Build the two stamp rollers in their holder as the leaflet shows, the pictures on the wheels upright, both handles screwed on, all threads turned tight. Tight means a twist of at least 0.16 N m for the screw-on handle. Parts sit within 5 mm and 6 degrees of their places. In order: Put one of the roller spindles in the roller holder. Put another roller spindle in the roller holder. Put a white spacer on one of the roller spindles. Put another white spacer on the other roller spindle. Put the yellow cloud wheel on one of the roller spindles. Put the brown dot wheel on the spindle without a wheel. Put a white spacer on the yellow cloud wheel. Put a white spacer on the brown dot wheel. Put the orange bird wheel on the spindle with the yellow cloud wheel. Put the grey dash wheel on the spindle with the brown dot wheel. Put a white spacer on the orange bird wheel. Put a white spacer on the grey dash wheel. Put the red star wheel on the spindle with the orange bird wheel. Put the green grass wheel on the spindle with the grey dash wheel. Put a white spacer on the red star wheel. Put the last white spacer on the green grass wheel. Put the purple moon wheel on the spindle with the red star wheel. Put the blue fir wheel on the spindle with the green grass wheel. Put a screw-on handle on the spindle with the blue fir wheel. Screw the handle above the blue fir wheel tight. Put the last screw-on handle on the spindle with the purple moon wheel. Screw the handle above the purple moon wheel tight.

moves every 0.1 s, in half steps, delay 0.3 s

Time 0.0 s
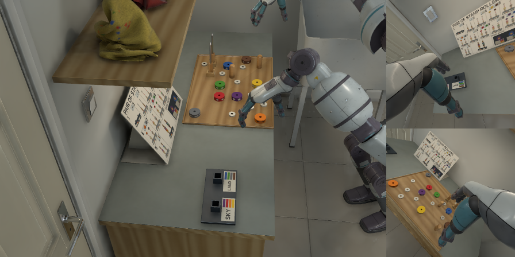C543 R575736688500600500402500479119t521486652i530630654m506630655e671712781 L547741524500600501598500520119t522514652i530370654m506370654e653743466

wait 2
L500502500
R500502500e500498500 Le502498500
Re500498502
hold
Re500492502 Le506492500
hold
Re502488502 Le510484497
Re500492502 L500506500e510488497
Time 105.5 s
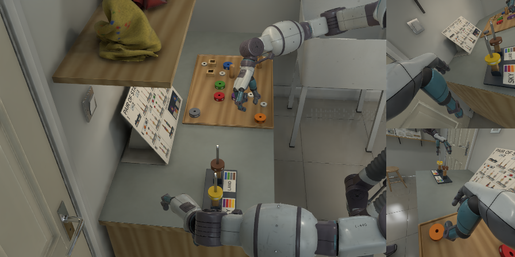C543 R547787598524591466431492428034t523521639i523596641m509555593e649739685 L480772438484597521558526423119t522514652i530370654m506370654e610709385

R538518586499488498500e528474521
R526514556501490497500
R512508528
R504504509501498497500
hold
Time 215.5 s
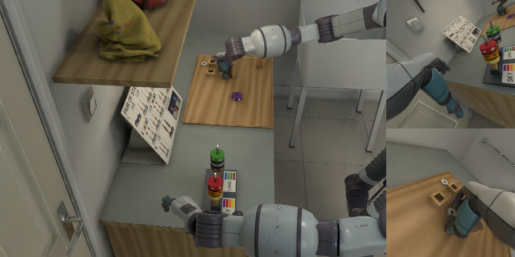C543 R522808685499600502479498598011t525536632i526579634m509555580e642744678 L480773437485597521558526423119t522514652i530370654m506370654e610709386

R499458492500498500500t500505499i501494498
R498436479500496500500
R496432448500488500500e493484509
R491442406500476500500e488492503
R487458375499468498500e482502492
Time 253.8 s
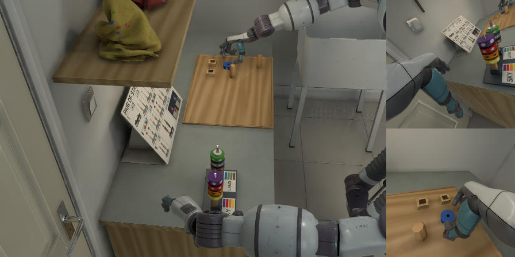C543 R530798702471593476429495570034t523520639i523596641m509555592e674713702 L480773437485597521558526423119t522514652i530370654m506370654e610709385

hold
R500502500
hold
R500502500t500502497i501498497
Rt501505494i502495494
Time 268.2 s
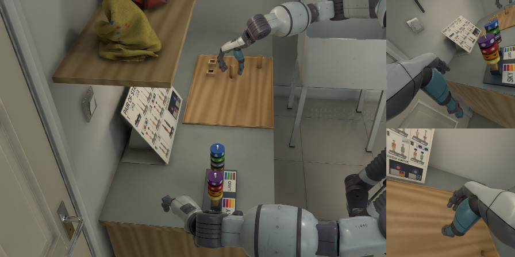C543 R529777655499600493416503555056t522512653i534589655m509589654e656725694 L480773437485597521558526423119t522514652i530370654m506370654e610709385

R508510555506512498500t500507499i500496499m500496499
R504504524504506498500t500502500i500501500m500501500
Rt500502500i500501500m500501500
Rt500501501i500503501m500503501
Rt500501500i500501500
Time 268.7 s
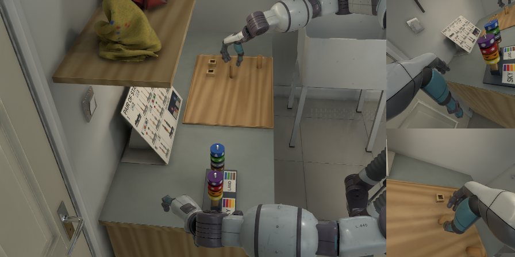C543 R532782678500600499426501567041t522525653i534586654m509587654e662720698 L480773437485597521558526423119t522514652i530370654m506370654e610709385

hold
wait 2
R500502500500508500500
R500506500500520500500
R500512500500536500500
R500514500500548500500
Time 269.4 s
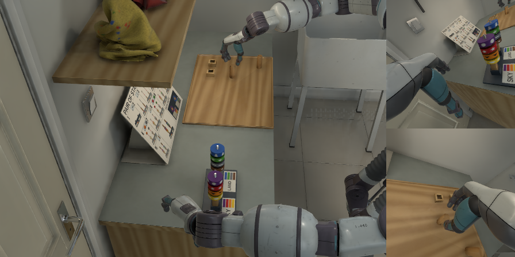C543 R532782678500600500426500568042t522527653i534589654m509589654e662720698 L480773437485597521558526423119t522514652i530370654m506370654e610709385

R500516500502554499500
R502518499502552499500
R501528497502538499500e467534473
R502538499502522499500
R502540499
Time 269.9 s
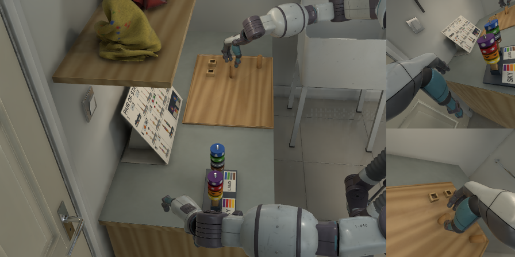C543 R533784679499600499451501587042t522527653i534589654m509590654e656728693 L480773437485597521558526423119t522514652i530370654m506370654e610709385

R501534502
R500520500
hold
hold
R500500500
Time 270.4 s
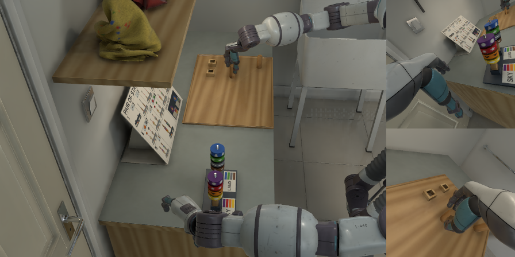C543 R533792678500600500468500595042t522527653i534589654m509590654e652735688 L480773437485597521558526423119t522514652i530370654m506370654e610709385

Rt500502500i500499500m500498500
Rt500505500i500496500m500495500
hold
Rt499504500i500496500m500495500
Rt499504500i500496500m500495500
R500502500i500496500m500495500
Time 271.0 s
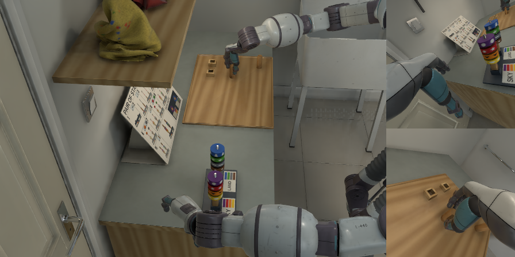C543 R533793678500600500468500595036t522530653i534587654m509586655e652735688 L480773437485597521558526423119t522514652i530370654m506370654e610709385

Rt500504500i500496500m500495500
Rt500504500i500496500m500495500
Rt500504500i500496500m500495500
Rt500499500i500496500m500499500
Ri500496500
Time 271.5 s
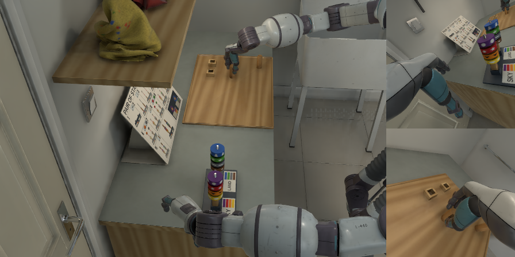C543 R533794678500600500468500595024t521535653i534581654m509579655e652735688 L480773437485597521558526423119t522514652i530370654m506370654e610709385

Rt500502499i500501500m500499499
Rt501509498i500499499m500496498
Rt501513497i499497499m500494498
hold
Ri499495499
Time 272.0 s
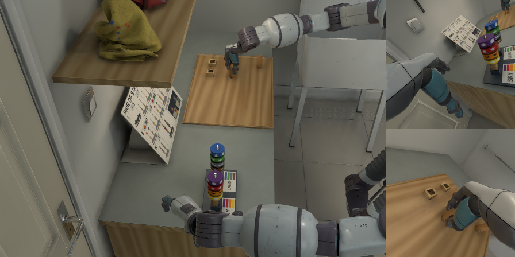C543 R533794678500600500468500595022t521535653i534578655m509577655e652735688 L480773437485597521558526423119t522514652i530370654m506370654e610709385

Rm500494498
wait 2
Rt500511498
hold
Rt501512497
R500496500m499493498
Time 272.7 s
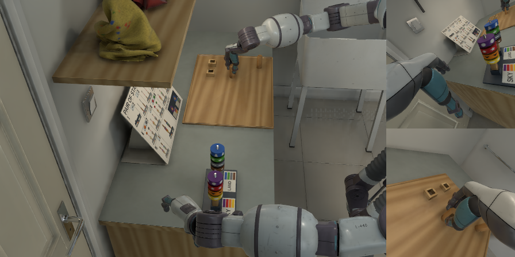C543 R533794678500600500468500595019t522537653i533578655m509577654e652735688 L480773437485597521558526423119t522514652i530370654m506370654e610709385

R500484500i499495498
R499468498i499494498m499493497
R497448488500496500500t500512497m500493497
R496438474499486498500
R492442445499464498500e501472517
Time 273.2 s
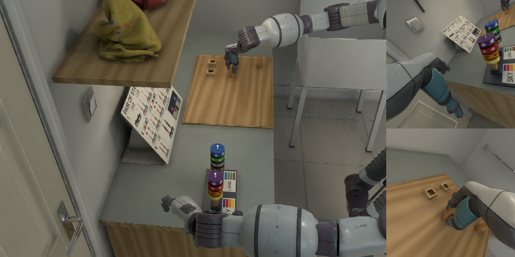C543 R533793678500600500468500595019t522538653i533578655m509577655e652735688 L480773437485597521558526423119t522514652i530370654m506370654e610709385

R488458418500442500500e508470518
R487470401500428500500t500513496e509474516
R484472394498424501500e505480511
R485474391497426499500e499484509
R485476391497426499500
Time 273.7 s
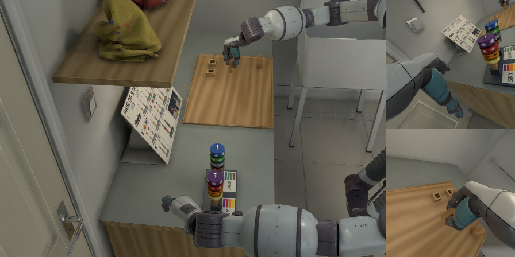C543 R531780668500600500447500585019t522538653i533578654m509576655e652730691 L480773437485597521558526423119t522514652i530370654m506370654e610709385

R483474392496424502500
R483474392496424502500
R485474391496426502500
R483474390496426500500
R483476390497424499500e453494485
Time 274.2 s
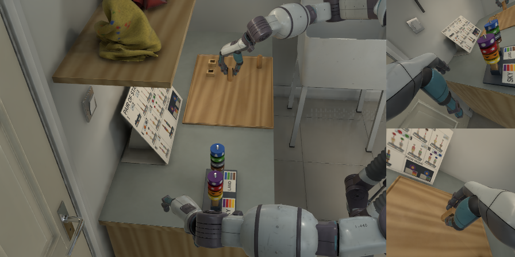C543 R528773641501600501406500535019t522538653i533578654m509576655e651726693 L480773437485597521558526423119t522514652i530370654m506370654e610709385

R481476391498424501500e444496480
R483474392496426502500
R485476391496426500500
R483472392497426499500
R481474391497424499500
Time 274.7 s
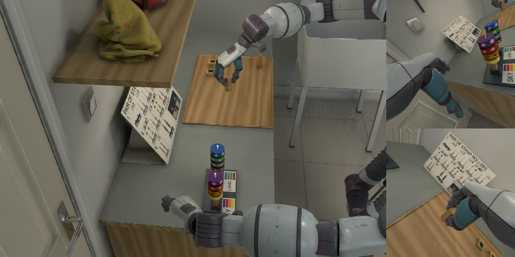C543 R523766614500600501404501471019t522538653i533578654m509576655e640725689 L480772437485597521558526423119t522514652i530370654m506370654e610709386

R481476391497424499500
R483476390497426499500
R483472390499426498500
R483474390499426498500
R483474390499426498500
